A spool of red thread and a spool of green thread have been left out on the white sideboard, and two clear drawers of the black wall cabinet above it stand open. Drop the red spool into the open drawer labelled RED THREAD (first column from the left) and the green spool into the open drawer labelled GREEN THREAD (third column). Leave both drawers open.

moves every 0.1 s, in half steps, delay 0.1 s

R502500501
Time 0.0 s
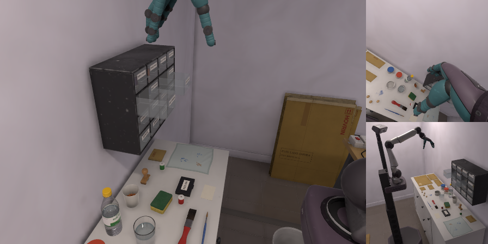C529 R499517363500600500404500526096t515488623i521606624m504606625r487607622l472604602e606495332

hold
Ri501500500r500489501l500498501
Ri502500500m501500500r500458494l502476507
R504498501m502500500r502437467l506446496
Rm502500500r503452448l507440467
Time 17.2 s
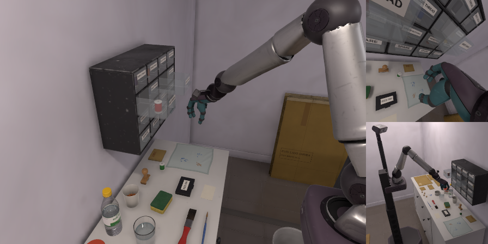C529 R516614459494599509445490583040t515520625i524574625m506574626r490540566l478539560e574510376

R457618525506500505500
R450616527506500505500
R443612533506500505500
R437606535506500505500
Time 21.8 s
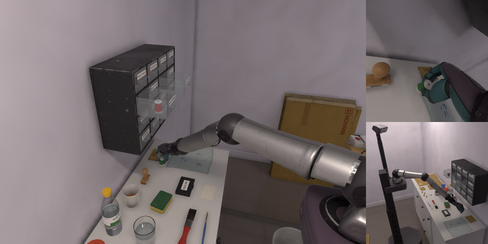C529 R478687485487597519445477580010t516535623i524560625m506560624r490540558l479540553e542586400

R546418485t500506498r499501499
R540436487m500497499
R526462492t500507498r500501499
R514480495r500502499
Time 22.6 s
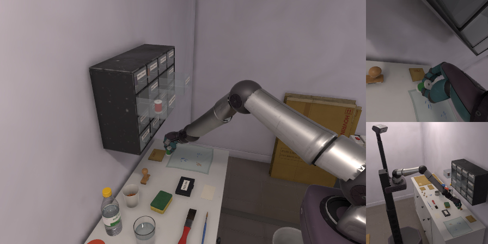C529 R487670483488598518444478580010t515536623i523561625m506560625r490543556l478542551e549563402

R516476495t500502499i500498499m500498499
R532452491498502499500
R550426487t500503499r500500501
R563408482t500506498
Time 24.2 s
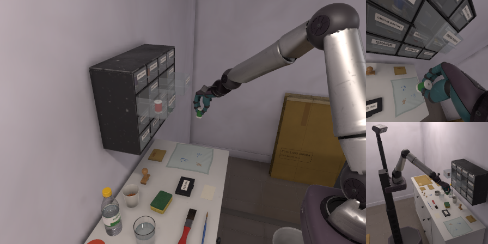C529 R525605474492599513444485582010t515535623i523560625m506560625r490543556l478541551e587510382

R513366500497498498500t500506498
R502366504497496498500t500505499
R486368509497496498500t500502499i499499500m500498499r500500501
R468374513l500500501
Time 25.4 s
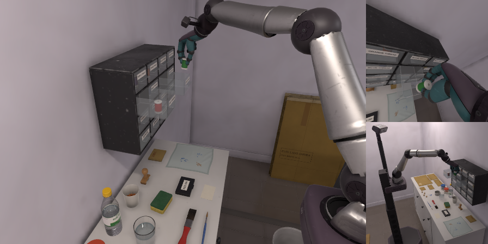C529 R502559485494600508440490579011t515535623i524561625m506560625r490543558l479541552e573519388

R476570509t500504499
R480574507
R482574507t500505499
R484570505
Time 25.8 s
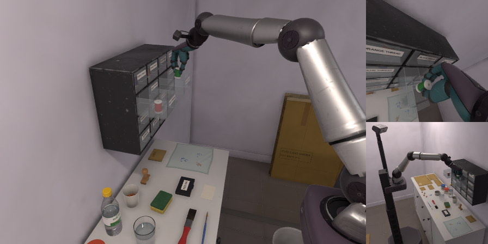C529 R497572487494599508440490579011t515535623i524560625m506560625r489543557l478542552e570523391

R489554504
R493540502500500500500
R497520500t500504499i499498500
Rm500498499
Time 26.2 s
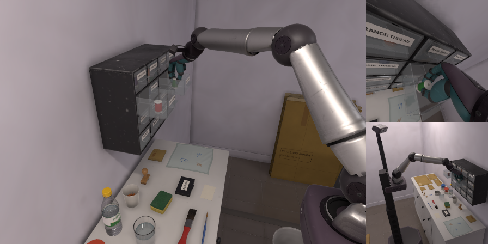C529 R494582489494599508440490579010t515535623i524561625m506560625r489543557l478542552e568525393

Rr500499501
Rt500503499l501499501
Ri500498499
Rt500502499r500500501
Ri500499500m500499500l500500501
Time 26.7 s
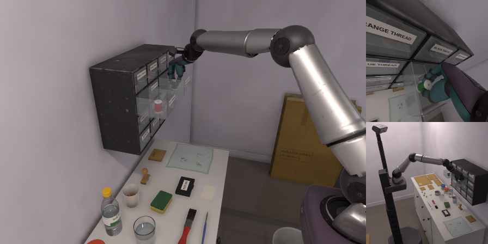C529 R494583489494599508440490579011t515534623i524561625m506560624r490542558l478541553e568525393

R504498495t500504499
Rt500506499i499498499m500498499
Rt500505499i499497499m500497499r500500499l501500499
hold
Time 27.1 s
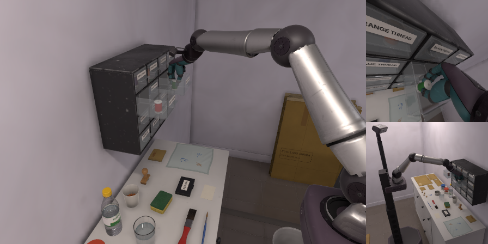C529 R494583488494599508440490579011t515535623i523561625m506560625r490542559l478541553e568525393

hold
R501498496t500502500i500499500m500499500
R501500496t500501500i500500499m500500499r500500501l500500501
Rt500498500i500502500m500502500
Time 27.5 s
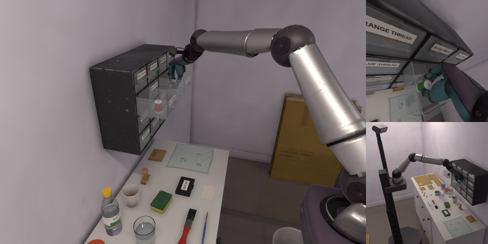C529 R494583488494599508440490579011t515534624i523561626m506561625r490542558l479541552e568525393

Rt500496500i500504500m500504500
Rt500488500i500511500m500511500r500499502l500500502
R502494497t500488500i500511500m500511500r500500502
R505474496i500507500r500500502
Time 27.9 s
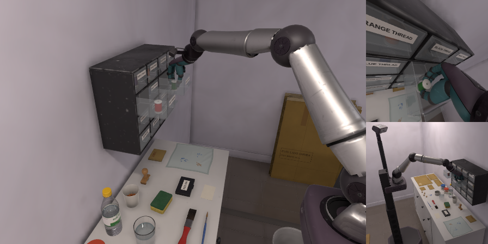C529 R494583488494599508440490579027t515526624i524569625m506569625r490541560l478541554e568525393

R509448494t500496500r500500502l500500502
R515422494r500500502
R523406490r500500502
R541402478r500500502l500500502
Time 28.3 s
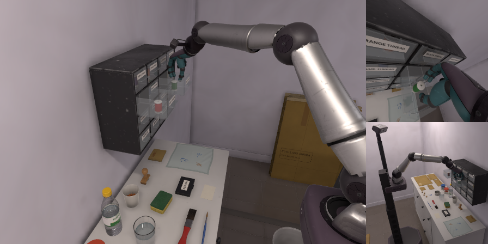C529 R496571488493599508440490579038t515520624i524573625m506574625r490542563l478540557e570523391

R561406468r500500502
R582420456l501500501
R593436449r500499501
R593452449r500499501l501499501
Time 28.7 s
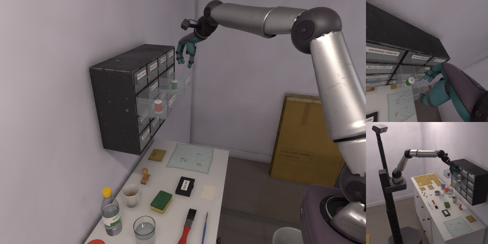C529 R507558483493599508440489579038t515520624i524573625m506574625r490542565l478540558e576515385

R582464454
R565476463r500499501
R547484473
R529490484
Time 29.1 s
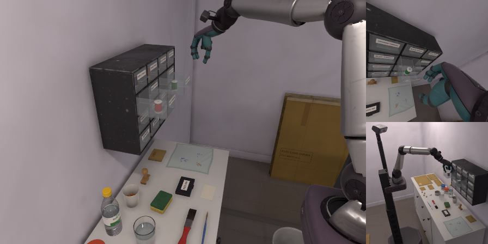C529 R521552475493599508440489579038t515520624i524573625m506574625r490540566l479539559e587505374

hold
R505498496
hold
hold
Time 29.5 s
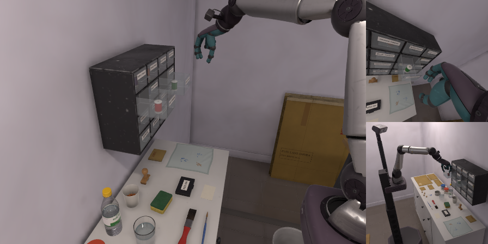C529 R523552474493599508440490579038t515520624i524573625m506574625r490540566l479539559e588504373

R502498497
hold
hold
hold
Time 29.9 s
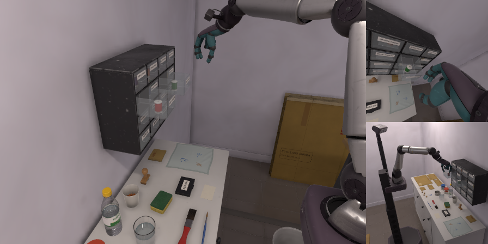C529 R523552474494599508440490579038t515520624i524573625m506574625r490540566l479539559e588504373

hold
hold
hold
hold
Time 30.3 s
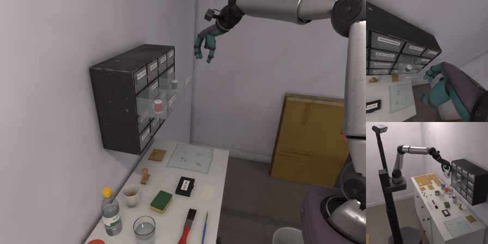C529 R523552474494599508440490579038t515520624i524573625m506574625r490540566l479539559e588504373

done
